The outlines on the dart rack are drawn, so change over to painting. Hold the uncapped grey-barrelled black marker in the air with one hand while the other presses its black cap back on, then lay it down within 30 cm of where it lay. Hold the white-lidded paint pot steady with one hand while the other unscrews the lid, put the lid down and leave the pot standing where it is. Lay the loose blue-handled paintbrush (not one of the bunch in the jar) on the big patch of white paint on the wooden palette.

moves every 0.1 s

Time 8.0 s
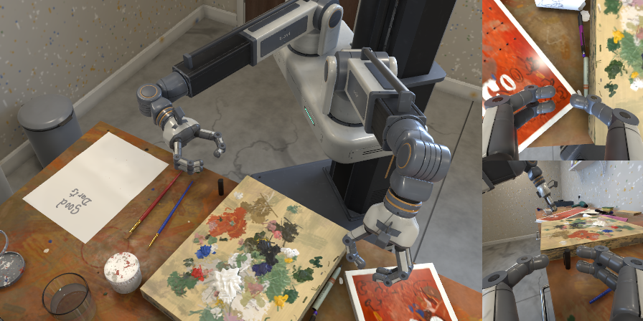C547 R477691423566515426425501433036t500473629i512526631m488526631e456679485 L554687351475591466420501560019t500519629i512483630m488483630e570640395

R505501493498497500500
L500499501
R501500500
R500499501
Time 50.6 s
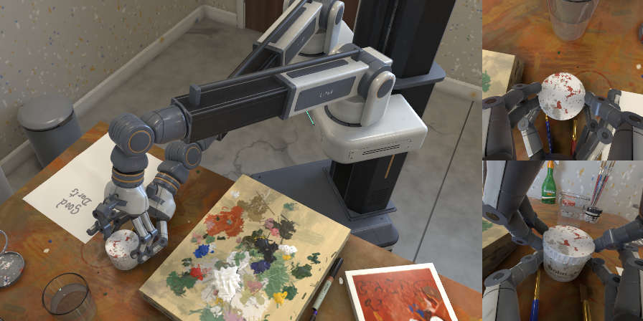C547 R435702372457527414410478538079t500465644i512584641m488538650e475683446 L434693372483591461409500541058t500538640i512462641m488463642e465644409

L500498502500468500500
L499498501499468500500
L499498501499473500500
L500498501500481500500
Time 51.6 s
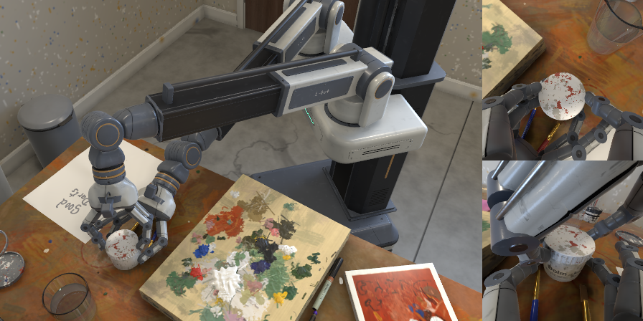C547 R435702372457527414410478538079t500465644i512584641m488538650e475683446 L434693372504591458400501493059t500539640i512462641m488463642e452643411

L501496502t500501502i500499502m500499502
L501496501t500502504i500498504m500498504
L501496501t500502505i500499505m500498505
L501496501500501500500t500503503i500496504m500496503
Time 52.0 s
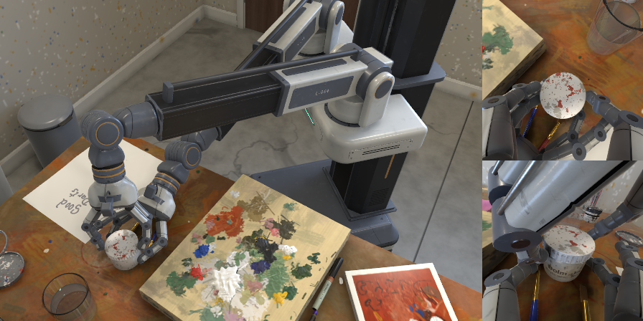C547 R435702372457527414410478538079t500465644i512584641m488538650e475683446 L434693372504591458400501493066t500543644i512460645m488460646e452643411

L501497501500507500500t500505502i500494502m500495501
L502497501500516501500t500505501m500495500
L503498501500528501500i500496500m500495500
L503498501500537500500
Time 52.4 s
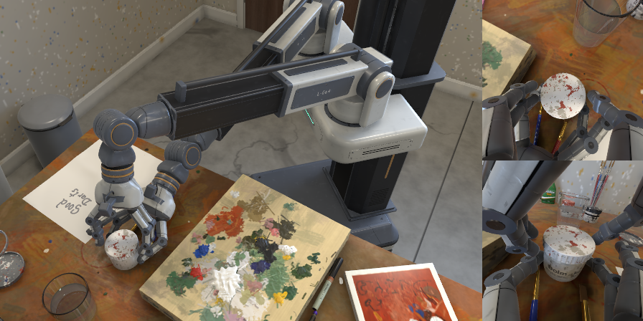C547 R435702372457527414410478538079t500465644i512584641m488538650e475683446 L434692372490591459403500523076t500547645i512454646m488454646e459643411

L503498501500541500500
L502498501500543500500
L502498500500543500500
L502498499500543500500
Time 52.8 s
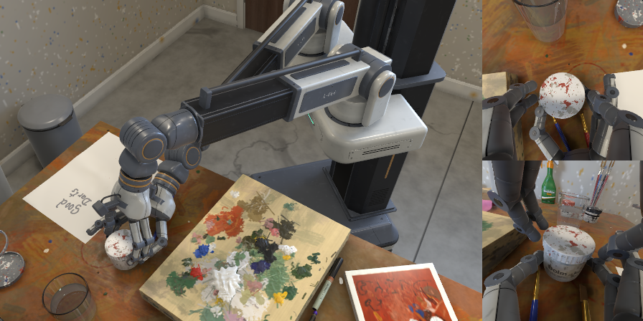C547 R435702372457527414410478538079t500465644i512584641m488538650e475683446 L434692372469591472435501576077t500548645i512453646m488453646e471643406

L502498499500543501500
L502498500501543501500
L501498500501543500500
L501498499500541500500
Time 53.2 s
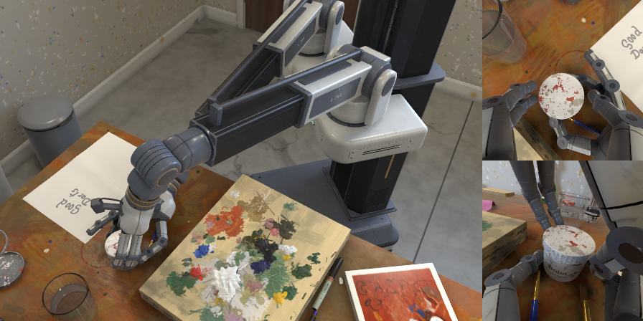C547 R435702372457527414410478538079t500465644i512584641m488538650e475683446 L434692371458591497493500600077t500548645i512453646m488453646e477643393

L501498499500532500500
L501498500500522500500
L501498501500512500500
hold
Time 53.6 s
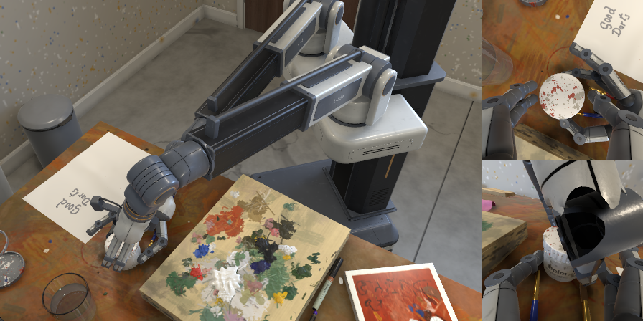C547 R435702372457527414410478538079t500465644i512584641m488538650e475683446 L434692371459591509521500598077t500548645i512453646m488453646e476642384

hold
L501499502t500495498i500505498m500504498
L501500502t500494496i500505496m500505496
L501501501t500495496i500507494m500506495
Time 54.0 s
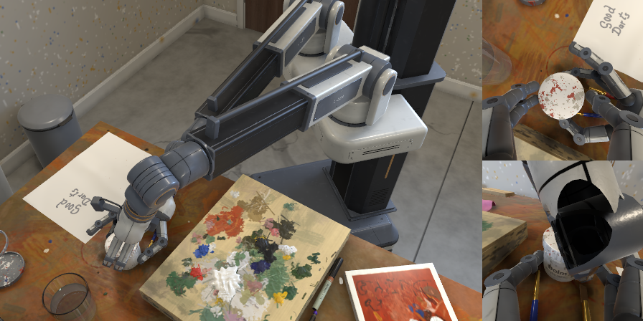C547 R435702372457527414410478538079t500465644i512584641m488538650e475683446 L434693371459591509521500598068t500543643i512458644m488458644e476643384

L500500501t500495493i500505493m500506493
L500499501t500495494i500502497m500503497
L501499502500499500500t500494500i500503502m500503502
L501498502500494500500t500485500i500511502m500510502
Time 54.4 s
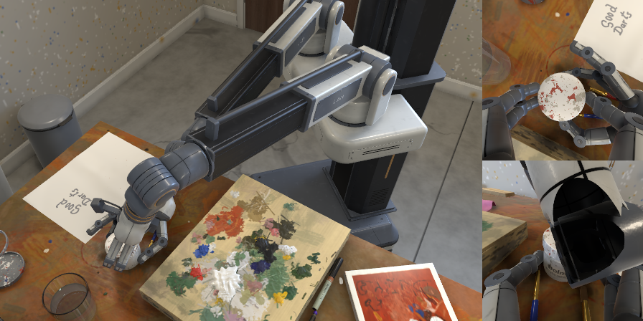C547 R435702372457527414410478538079t500465644i512584641m488538650e475683446 L434694371459591508519500598061t500539639i512460641m488461641e476643384

L501497502500488500500t500477497i500520499m500519499
L501498502499480500500t500476494i500521496m500520496
L501498503499473500500t500476492i500520494m500520495
L501498503500469500500
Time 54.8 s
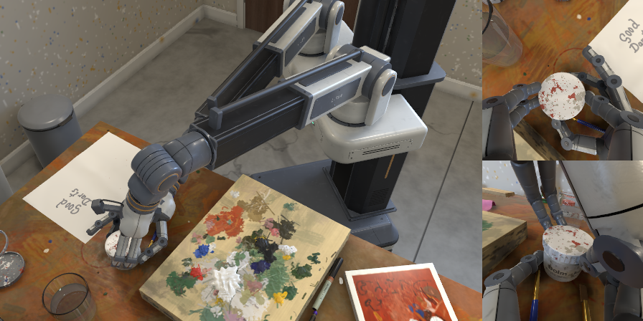C547 R435702372457527414410478538079t500465644i512584641m488538650e475683446 L434693371459591494487500599058t500538641i512462642m488463642e477643391

L500498503500468500500m500518495
L500498503499468500500
L500498503499468501500
L500498502500468501500
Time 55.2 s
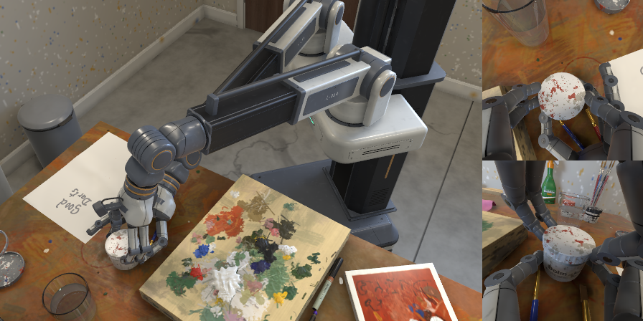C547 R435702372457527414410478538079t500465644i512584641m488538650e475683446 L434693372465591476443500582058t500538641i512462641m488463642e475644401

L500498502500468500500
L500498502500468500500
L500497502499468500500
L500498502499468500500
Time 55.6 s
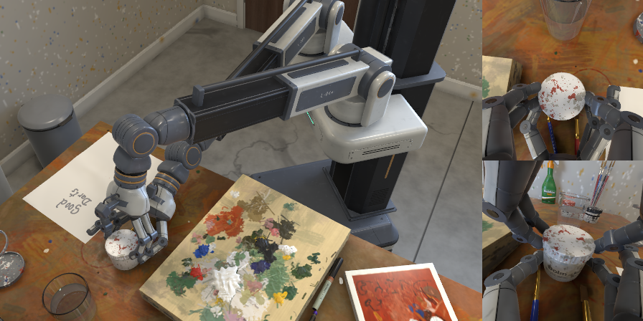C547 R435702372457527414410478538079t500465644i512584641m488538650e475683446 L434693372480591462412500547058t500538640i512463641m488463642e467644408

L499498502500468500500
L499498502500468500500
L500498501500469500500
L500497501499476500500
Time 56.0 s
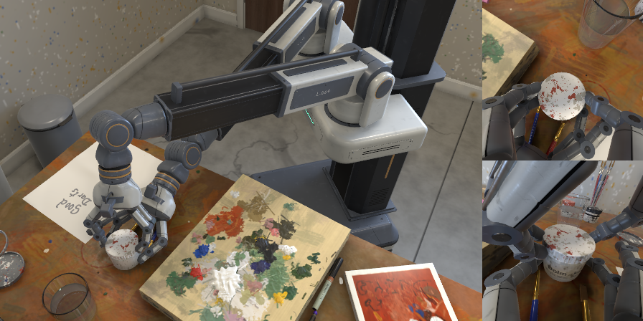C547 R435702372457527414410478538079t500465644i512584641m488538650e475683446 L434693372497591458400500508058t500538640i512463641m488463642e457643411

L500497501499484500500
L501495501500492500500
L501493501
hold
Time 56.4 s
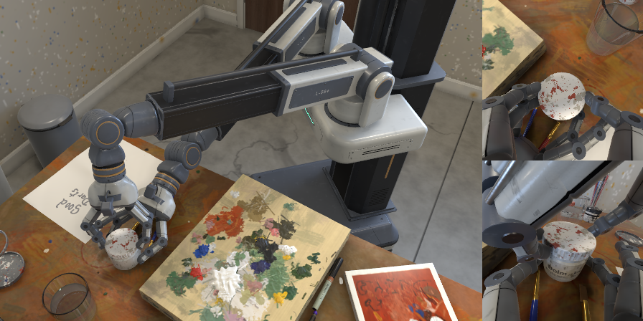C547 R435702372457527414410478538079t500465644i512584641m488538650e475683446 L434692372503591458400500493058t500538640i512463641m488463642e453642411

L501497502500500500500
hold
hold
hold
L501489501
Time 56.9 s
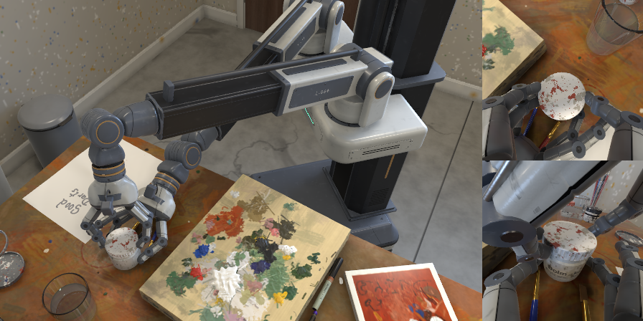C547 R435702372457527414410478538079t500465644i512584641m488538650e475683446 L434692372503591458400500493058t500538640i512462641m488463642e453642411

L500481501
L498478501499504500500
L495480502498509500500
L488488501497518500500
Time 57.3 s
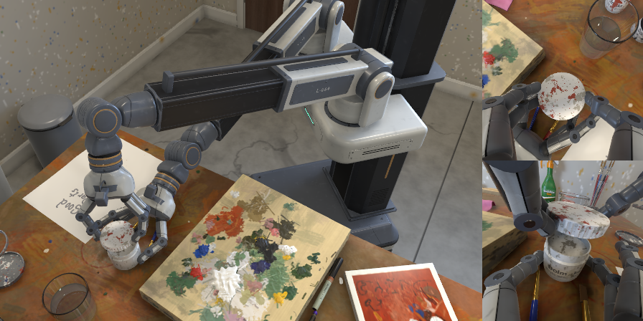C547 R435702372457527414410478538079t500465644i512584641m488538650e475683446 L433684372501590457400500499058t500538640i512462641m488463642e453636411

L480496499496526500500
L475500499495532500500
L474500499495535500500
L475500499495535500500
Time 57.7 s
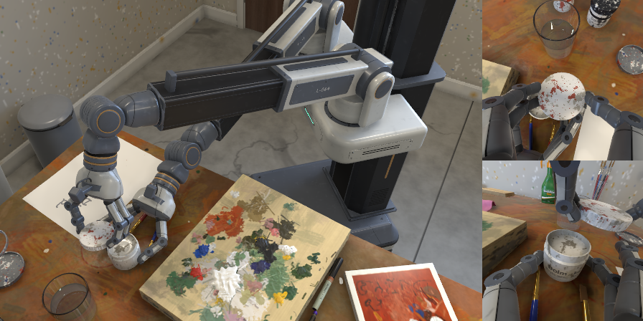C547 R435702372457527414410478538079t500465644i512584641m488538650e475683446 L423684371484588455407502536058t500538640i512462641m488463642e454637412

L475501498495535500500
L476501498495534500500
L478502499495532500500
L484508500496525500500
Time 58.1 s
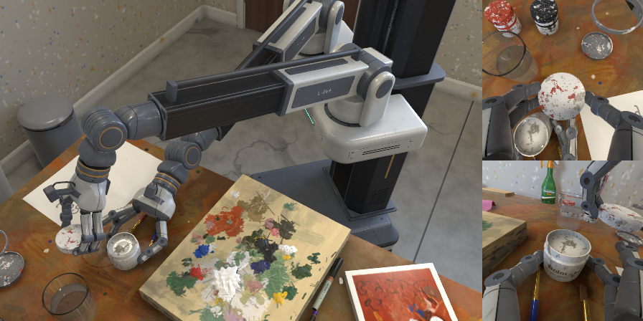C547 R435702372457527414410478538079t500465644i512584641m488538650e475683446 L411685370461585463441507580058t500538640i512462641m488463642e455640407

L490516501497517501500
L495522501499508501500
L498524500
L500523500
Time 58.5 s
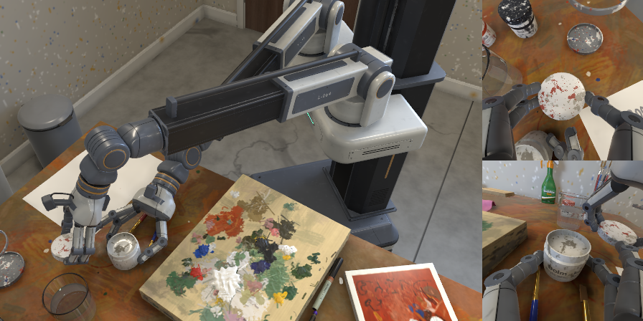C547 R435702372457527414410478538079t500465644i512584641m488538650e475683446 L407695370455584468454509588058t500538640i512462641m488463642e455648404

L501520501
L501511502
L501502502
hold
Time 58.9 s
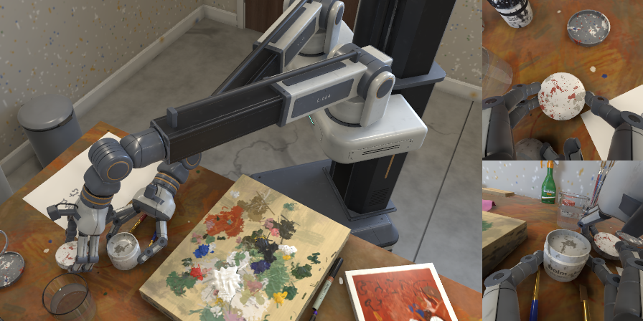C547 R435702372457527414410478538079t500465644i512584641m488538650e475683446 L407701370455584468453509588058t500538640i512462641m488463642e455653404

hold
Rt500491500i500486505m500501497 L501498501
Ri500478505m500506497 L501500501
Ri500480504 L501502501
